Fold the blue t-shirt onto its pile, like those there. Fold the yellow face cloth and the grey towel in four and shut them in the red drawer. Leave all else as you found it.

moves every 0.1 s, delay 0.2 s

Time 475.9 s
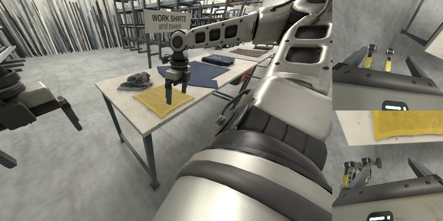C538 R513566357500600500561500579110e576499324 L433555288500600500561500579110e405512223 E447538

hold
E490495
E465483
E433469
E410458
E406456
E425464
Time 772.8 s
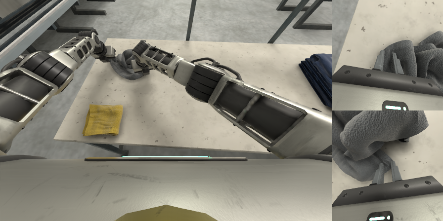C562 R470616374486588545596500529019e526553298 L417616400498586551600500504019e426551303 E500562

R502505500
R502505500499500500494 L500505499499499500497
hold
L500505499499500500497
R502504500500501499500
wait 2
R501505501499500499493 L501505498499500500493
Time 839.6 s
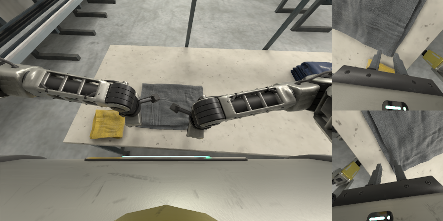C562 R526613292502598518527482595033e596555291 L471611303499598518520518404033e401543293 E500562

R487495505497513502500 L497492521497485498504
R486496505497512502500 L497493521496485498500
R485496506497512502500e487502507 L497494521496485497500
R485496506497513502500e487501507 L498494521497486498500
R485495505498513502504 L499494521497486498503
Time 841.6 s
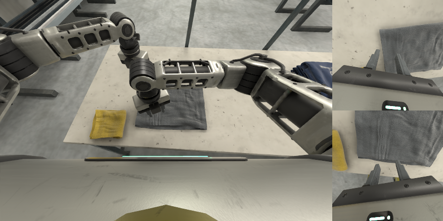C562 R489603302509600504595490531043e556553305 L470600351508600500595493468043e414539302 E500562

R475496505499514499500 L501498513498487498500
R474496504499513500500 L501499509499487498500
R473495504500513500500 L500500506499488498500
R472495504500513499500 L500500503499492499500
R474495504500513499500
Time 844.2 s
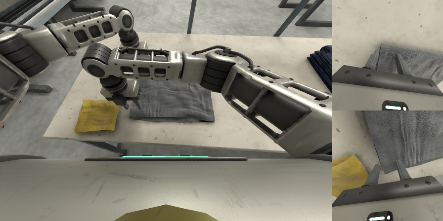C562 R468599306512599499599488495046e533549303 L471599358512599499599488494046e418539303 E500562

hold
R500503500 L499503500
R500505501 L498505500
R499507501 L498507500
R499507501 L498507500
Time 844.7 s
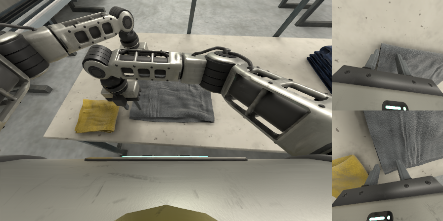C562 R468601306512599499599488495046e533549302 L470600358512599499599488494046e418540303 E500562

R499507501501500499500 L498507499500500499500
R500506501 L498507499
R500504500
hold
hold
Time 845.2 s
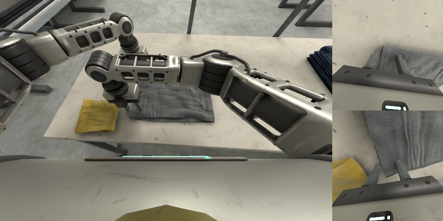C562 R467604306513599500599487495046e533550302 L470604357513599499599487494046e417542302 E500562

hold
R500501500 L500501500
R500502500
R500502500 L500502500
R500502500
R500503500 L500502500
R501503500 L501502500
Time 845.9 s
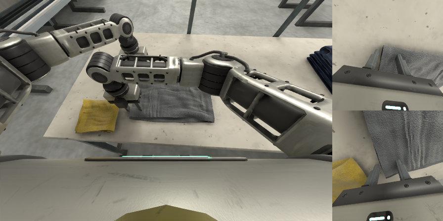C562 R468604306513599500599487494046e533551302 L470604357513599499599487494046e417542302 E500562

R501503500 L501502500
R500503500 L500502500
R500503500 L500502500
hold
R501501500499501500495 L501501500501500500495
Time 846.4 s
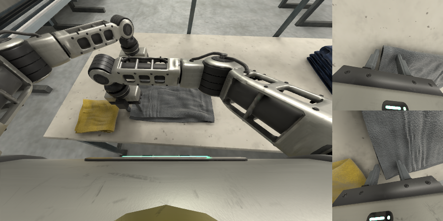C562 R468606306513599500599487494046e533552301 L470605357513599499599487494046e417542302 E500562

R502501500 L502502500
R502502500 L502502500
hold
R501502500500500500495 L501501500500500500494
R502502500500500499500 L502502500500500499500
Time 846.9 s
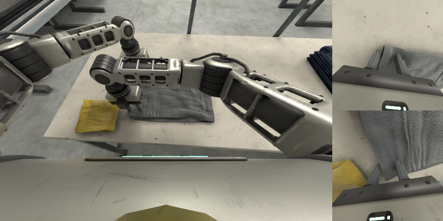C562 R468606306513599499599487494041e533552301 L470606357513599500599487494041e418543302 E500562

R503502500 L503502500
R502502500500500499500 L502502500500500499500
R502502500500500499495 L502502499500500499496
R503502500500500498500 L502502499499500498500
hold
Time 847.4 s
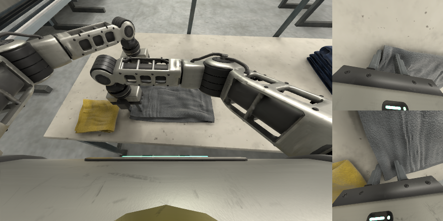C562 R469606306514599499599486494031e533552301 L471606358514599500599486494032e418543302 E500562

R502502500 L501503500
R502502500499500498495 L502503500500500499494
R503502500499500497500 L503502500500500498500
R503502500500500497500 L502502500500500498500
R503502500500500498497
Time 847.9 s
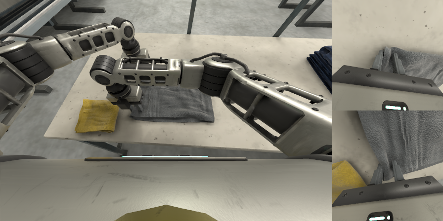C562 R470606306517599498598483494026e532552301 L472606357517599499598483495026e417544302 E500562

R503502500500500499495 L501503500500500499495
R503502500499500498500 L502502500500500498500
R502502500500500498497 L502502500500500498500
R502503500
R502502500500500500490 L502502500500500500490
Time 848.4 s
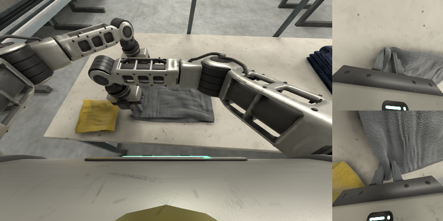C562 R471606306520598498598480494019e532551301 L473606357520598500598480495021e417544302 E500562

R504502500499500500490 L503502500499500500490
R505502500499500500493 L503502500499500500493
R504502500500500500493 L503502500500500500493
R502502500500500499494 L501503500500500500495
R501503500500500499494 L500503500500500500495
